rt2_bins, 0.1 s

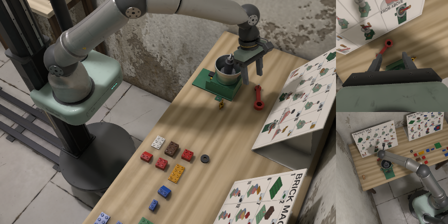R 640 307 916, 32 -14 -94, -38 -93 1, 58. Camera 787 -477 1765, -32 48 -82, 86 51 -3

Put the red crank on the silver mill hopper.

0 138 128 118 132 137 115 121
